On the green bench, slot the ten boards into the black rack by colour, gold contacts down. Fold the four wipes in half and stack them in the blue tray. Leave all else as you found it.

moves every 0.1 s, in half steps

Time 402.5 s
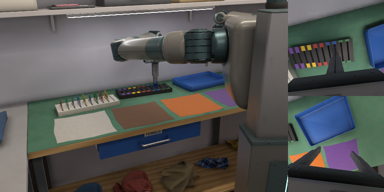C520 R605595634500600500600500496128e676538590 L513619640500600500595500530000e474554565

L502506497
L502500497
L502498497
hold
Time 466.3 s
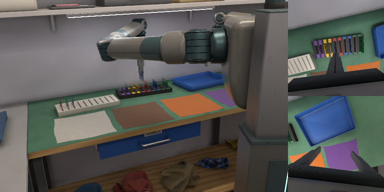C520 R605596635500600500600500496128e677538590 L495601631500600500595500531000e461550552

L576498541
L560506532
L548514526
L532528517
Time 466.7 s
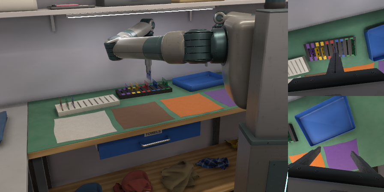C520 R605596635500600500600500496128e677538590 L504603637500600500595500531000e468551560

L520540509
L510548502
L506548499
L503538499
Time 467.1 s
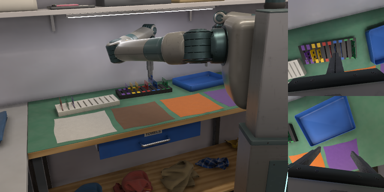C520 R605596635500600500600500496128e677538590 L506611638500600500595500531000e470554561

L501526498
hold
L502506497
hold
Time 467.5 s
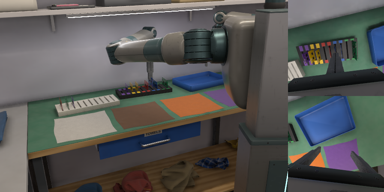C520 R605596635500600500600500496128e677538590 L506613638500600500595500531000e470556561

hold
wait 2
L502500497
L503506495
L503510495
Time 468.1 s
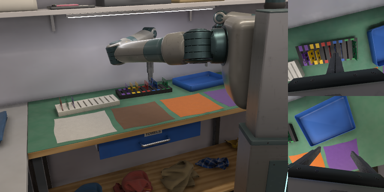C520 R605596635500600500600500496128e677538590 L506614637500600501595500531000e470556561

L502512497
L502512497
L501512498
L501512498
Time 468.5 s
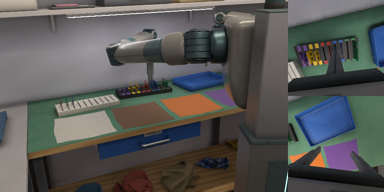C520 R605596635500600500600500496128e677538590 L506617637500600500595500531000e470558560

L501512498
L501512498
L502512497
L502510497
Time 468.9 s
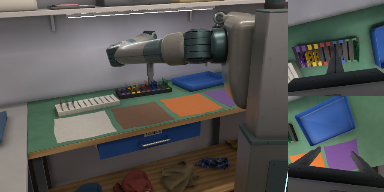C520 R605596635500600500600500496128e677538590 L506619637500600500595500531000e470559560

L502510497
L501512498
L501514498
L501498498
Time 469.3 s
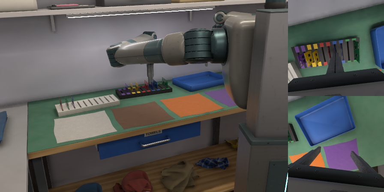C520 R605595635500600500600500496128e677538590 L506620637500600500595500531000e470559560

hold
hold
hold
hold
hold
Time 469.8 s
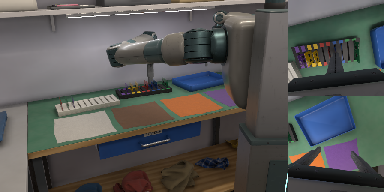C520 R605596635500600500600500496128e676538590 L506620637500600500595500531000e470559560

L502498497500500500519
hold
hold
hold
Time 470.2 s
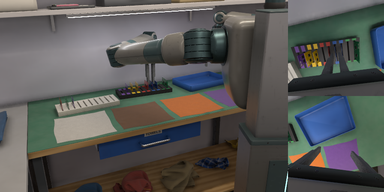C520 R605596635500600500600500496128e677538590 L506620637500600500595500531020e470559560

hold
hold
hold
L501488498
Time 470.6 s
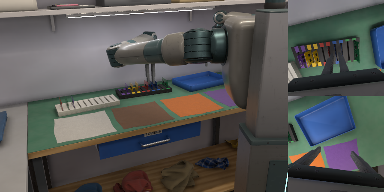C520 R605596635500600500600500496128e677538590 L506620637500600500595500531020e470559560

L501478498
L501458498
L499444497
L495440494
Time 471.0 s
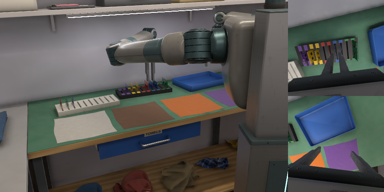C520 R605596635500600500600500496128e677538590 L506614637500600500595500531020e470557560

L486446488
L473460479
L459472471
L438484459
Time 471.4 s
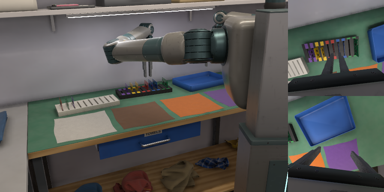C520 R605596635500600500600500496128e677538590 L501608634500600500595500531020e467554558

L419492451
L403496440500496500500
L393496433
L387498428500494500500e443486417
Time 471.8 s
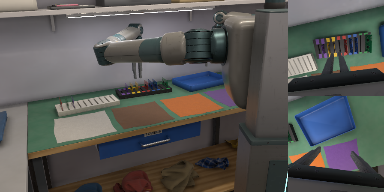C520 R605596635500600500600500496128e677538590 L485607625500600501595500532020e458553547

L382498428e446478414
L382496428499494502500
L382496428
L382496428500494500500
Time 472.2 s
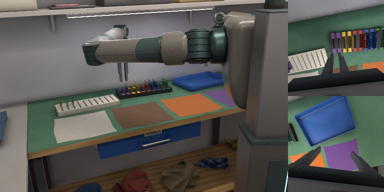C520 R605596635500600500600500496128e677538590 L466607614500600500594500535020e449550532

L382498428
L383498426500494500500
L383498426
L384496429499494502500
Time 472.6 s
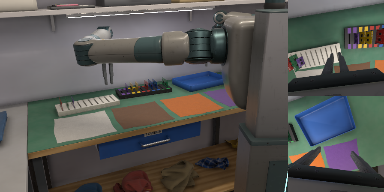C520 R605596635500600500600500496128e677538590 L446607602500600500593499538020e444547518

L384496429
L384496429500494500500
L383496426
L382496428502494501500
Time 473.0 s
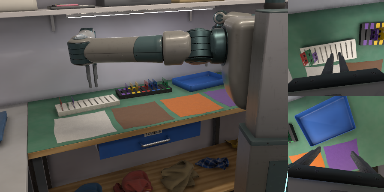C520 R605596635500600500600500496128e677538590 L427607591501600500592499540020e441543507

L385496427
L393500433501496503500
L405502441
L427510454
